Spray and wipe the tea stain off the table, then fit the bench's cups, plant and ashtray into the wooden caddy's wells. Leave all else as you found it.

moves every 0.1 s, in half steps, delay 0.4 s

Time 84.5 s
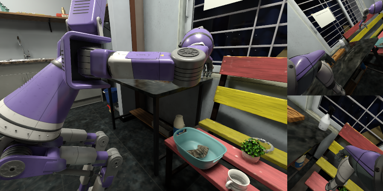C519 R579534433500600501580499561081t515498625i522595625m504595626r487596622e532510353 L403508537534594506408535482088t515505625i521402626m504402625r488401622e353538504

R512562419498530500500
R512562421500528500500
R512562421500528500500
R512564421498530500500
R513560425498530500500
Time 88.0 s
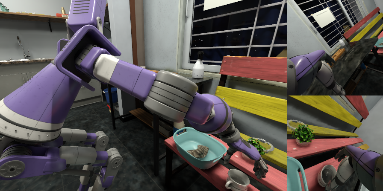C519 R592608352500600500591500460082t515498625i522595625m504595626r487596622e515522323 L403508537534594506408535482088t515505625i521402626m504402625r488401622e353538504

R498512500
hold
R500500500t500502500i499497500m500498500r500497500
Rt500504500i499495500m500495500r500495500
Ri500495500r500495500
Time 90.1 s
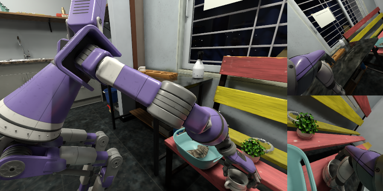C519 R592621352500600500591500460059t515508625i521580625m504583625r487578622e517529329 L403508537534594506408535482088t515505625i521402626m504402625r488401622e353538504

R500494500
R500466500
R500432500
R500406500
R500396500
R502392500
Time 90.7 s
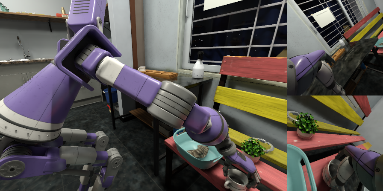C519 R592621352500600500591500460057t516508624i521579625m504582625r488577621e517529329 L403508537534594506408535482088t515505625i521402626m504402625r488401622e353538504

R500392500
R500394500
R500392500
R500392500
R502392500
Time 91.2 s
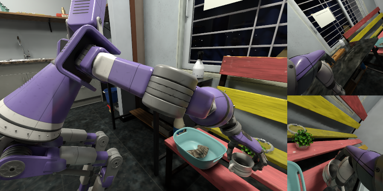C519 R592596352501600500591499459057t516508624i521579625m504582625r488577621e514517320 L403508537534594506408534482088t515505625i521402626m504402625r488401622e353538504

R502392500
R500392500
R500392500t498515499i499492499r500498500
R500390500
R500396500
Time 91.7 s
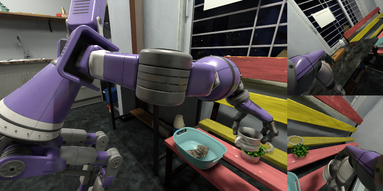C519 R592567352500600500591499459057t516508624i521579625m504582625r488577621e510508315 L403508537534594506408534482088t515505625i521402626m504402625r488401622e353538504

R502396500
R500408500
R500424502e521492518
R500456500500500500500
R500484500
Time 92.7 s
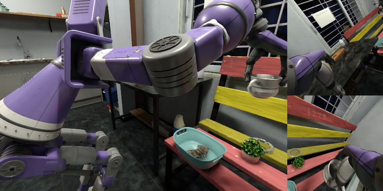C519 R592521352500600500591500460057t515508624i521579625m504582625r487577622e515504320 L403508537534594506408535482088t515505625i521402626m504402625r488401622e353538504

B503508509
B505511513
B506515517
B507518520
B507520524
B508523527
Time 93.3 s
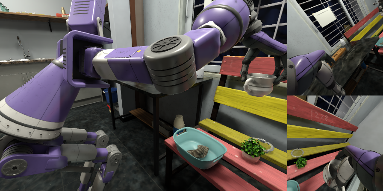C519 R592521358500600500592500461057t515508624i521579625m504582625r487577622e515504324 L399508539534594507408535481088t515505625i521402626m504402625r488401622e351538505

B510526530
B511528532
B511531535
B512533537
B512534539
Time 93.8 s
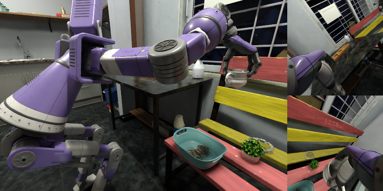C519 R592521386500600500595500470057t515508624i521579625m504582625r487577622e518504343 L384508549533594510410535473088t515505625i521402626m504402625r488401622e339538511

B513536541
B513537543
B514539544
Rt501515499 B514539544
B514540545
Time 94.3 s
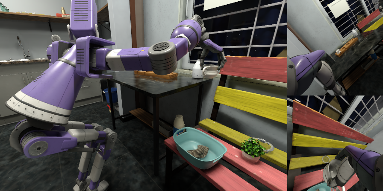C519 R585521430500600500599500483057t515508624i521579625m504582625r487577622e518504376 L357508562531594514415535460088t515505625i521402626m504402625r488401622e318538518

B514539544
B514539545
B514539545
B513537543
B513537542
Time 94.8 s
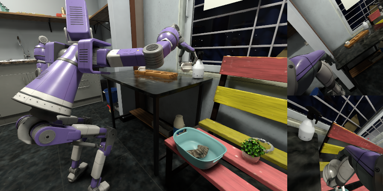C519 R570521481500600500600500500057t516508624i521579625m504582625r487577622e513504417 L322509573529594519423535446088t515505625i521402626m504402625r488401622e292538523

B513536541
B513534539
B512533537
B511531535
B510528533
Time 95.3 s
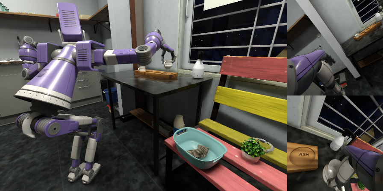C519 R546521528500600500599500517057t516508624i521579625m504582625r487577622e501504456 L287508578525594524433535434088t515505625i521402626m504402625r488401622e265538523

B510526530
B509523527
B508520523
Rt499515499m501494499r500497499 B506517520
B505514516
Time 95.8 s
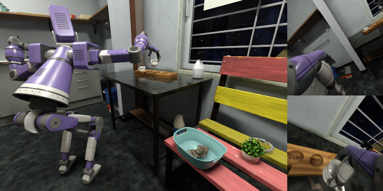C519 R522521563500600500595500530057t516508624i521579625m504582625r487577622e486504486 L258509577522594527442535426088t515505625i521402626m504402625r488401622e243538520

B504511513
B503508509
B502505506
hold
hold
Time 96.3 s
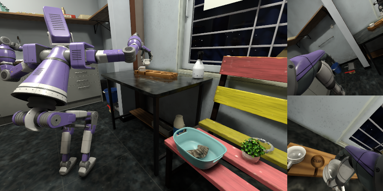C519 R505521581500600500593500537057t516508624i521579625m504582625r487577621e475504503 L241509575519594529448535422088t515505625i521402626m504402625r488401622e230538516

hold
hold
hold
R517504515500510500500
R532510532500520500500
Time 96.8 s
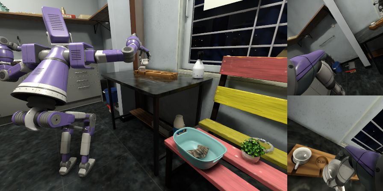C519 R502521585500600500592500539057t516508624i521579625m504582625r487577621e472504507 L238508574519594529449535421088t515505625i521402626m504402625r488401622e227538515

R537518543500526500500
R539522543500530500500
R533528540500532500500
R527534538500532498500
R520540533498524498500
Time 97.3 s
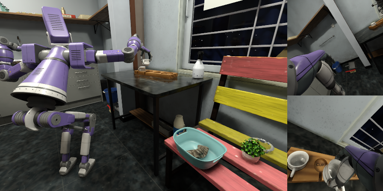C519 R507522589500600500596500529057t515508624i521579625m504582625r487577621e472505512 L238508574519594529449535421088t515505625i521402626m504402625r488401622e227538515

R514542527500514498500
R507528515500506498500
hold
R500498500
Rt498515499
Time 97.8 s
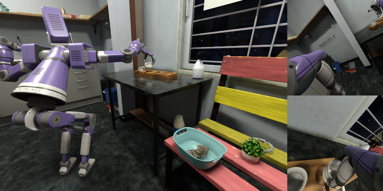C519 R514532599499600499600501504057t515508624i521579625m504582625r487577621e467507530 L238508574519594529449534421088t515505625i521402626m504402625r488401622e227538515

hold
hold
hold
hold
hold
R502500498
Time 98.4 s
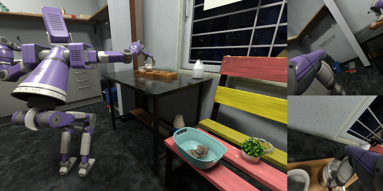C519 R515534601500600499600500503057t515508624i521579625m504582625r487577621e466508532 L238508574519594529449535421088t515505625i521402626m504402625r488401622e227538515

hold
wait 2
R502508504502502502500
R504518506504504502500t500515499
R502524504
R500524502
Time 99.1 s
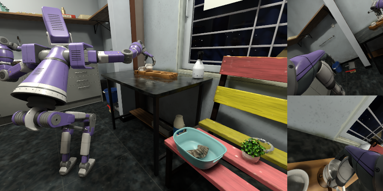C519 R515534600500600499600500503057t514508624i521579625m504582625r487577621e466508531 L238508574519594529449535421088t515505625i521402626m504402625r488401622e227538515

R500522500
R500522500
R500524500
R500522500
hold
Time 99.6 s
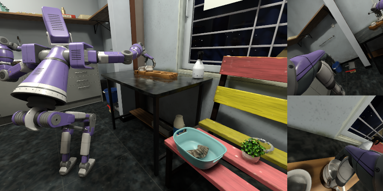C519 R515539601499600501600501501057t515508624i521579625m504582625r487577621e466510531 L238508574519594529449535421088t515505625i521402626m504402625r488401622e227538515

R500502500
R500502500500502502500
Rt501515499m500494499r501498500
R500502500500500500500
hold
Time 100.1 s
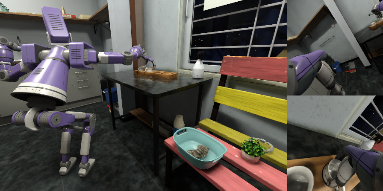C519 R515544601499600501600501501057t515508624i521579625m504582625r487577621e466512530 L238508574519594529449535421088t515505625i521402626m504402625r488401622e227538515

Rt500511500i500494500m500495500r500498500
Rt500504500i500498500m500498500r500499500
Rt500499500i500501500m500501500r500501500
Rt500499500i500501500m500501500r500502500
Rt500499500i500502500m500502500r500503500
Rt500498500i500503500m500503500r500503500
Rt499495500i500507500m500506500r500507500
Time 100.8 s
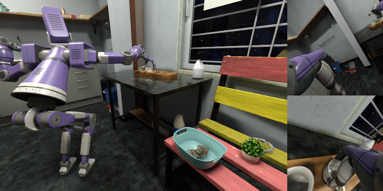C519 R515544601499600501600501501058t515507624i521579625m504582625r488577621e466512531 L238509574519594529449535421088t515505625i521402626m504402625r488401622e227538515

Rt499492500i500512500m500510500r500514500
Rt500495500
Rt500498500i500506500
R500496500t500501500
R500470500
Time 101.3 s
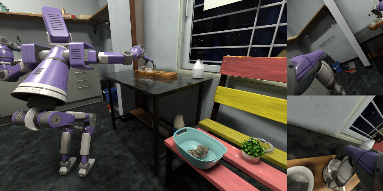C519 R515544601499600501600501501069t515503624i521585626m504587625r488584621e466512531 L238508574519594529449535421088t515505625i521402626m504402625r488401622e227538515

R498444496t500498500i500503500m500503500r500503500
R496436476t500492500i500508500m500508500r500508500
R493440451t500489499i500511499m500512500r500511500
R491464427r500509500
R486488411r500505500
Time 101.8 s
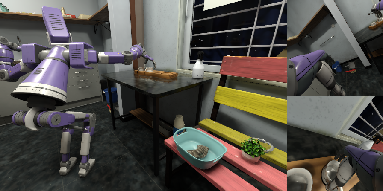C519 R515540601499600501600501501079t515500624i521594626m504594625r488594621e466511531 L238508574519594529449535421088t515505625i521402626m504402625r488401622e227538515

R485500405r500502500
R485502405
R488502415
R491502433
R495502464
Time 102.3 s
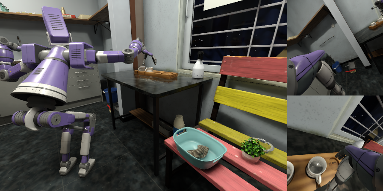C519 R513530584500600502600500501096t515489623i521605625m504606625r487606621e471507517 L238508574519594529449535421088t515505625i521402626m504402625r488401622e227538515

hold
hold
R500500500
hold
B500498499
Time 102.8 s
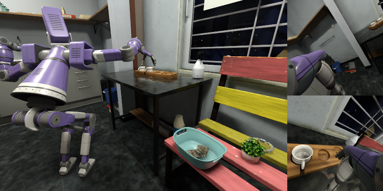C519 R511530567499600501600501501096t515488623i521605625m504606625r487607621e472502494 L238508574519594529449535421088t515505625i521402626m504402625r488401622e227538515

B500495496
B499492493
B499488491
B499485488
B498482485
B498479483
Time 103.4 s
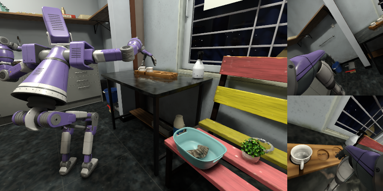C519 R512530566499600501600501500096t515488623i521605625m504606625r487607621e473502493 L239509575519594529449535421088t515505625i521402626m504402625r488401622e228538516

B498477482
B498474479
B497471476
B497468474
B497467474
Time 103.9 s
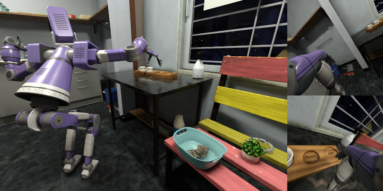C519 R524530555499600501600501495096t515488623i521605625m504606625r487607621e482502485 L253509578520594528445535424088t515505625i521402626m504402625r488401622e239538519

B497466473
B496464471
B496463470
B496462469
B496461468
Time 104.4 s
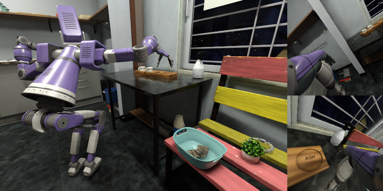C519 R546530535499600501599501486096t515488623i521605625m504606625r487607621e498502468 L278508581523594526439535429088t515505625i521402626m504402625r488401622e258538525

B496462469
B496462469
B496463470
B496462469
B496463470
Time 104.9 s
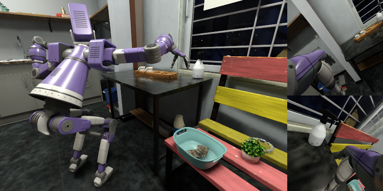C519 R571530505499600502597501475096t515488623i521605625m504606625r487607621e515502445 L310508583526594523431534437088t515505625i521402626m504402625r488401622e284538529

B497464472
B497467473
B497468474
B497470475
B497472478
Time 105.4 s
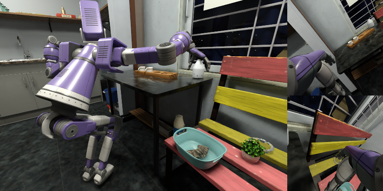C519 R593530473499600502593501464096t515488623i521605625m504606625r487607621e530502419 L342508580528594520424534445088t515505625i521402626m504402625r488401622e310538530

B498474479
B498478482
B498481484
B498483487
B499486489
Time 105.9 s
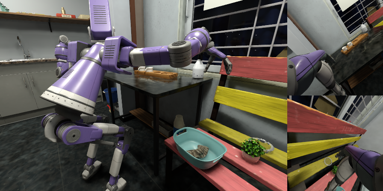C519 R607530444500600502589501455096t515488623i521605625m504606625r487607621e540502397 L369509576530594517419534453088t515505625i521402626m504402625r488401622e332538528

B499489491
B500493494
B500496497
hold
hold
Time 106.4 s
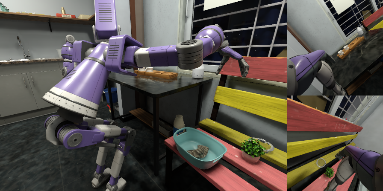C519 R615530426500600502586501450096t515488623i521605625m504606625r487607621e545502384 L384508571531594515416534458088t515505625i521402626m504402625r488401622e345538526

hold
R509524483500496500500
R519552465500492500500
R523570454500490500500
R526578450500490500500
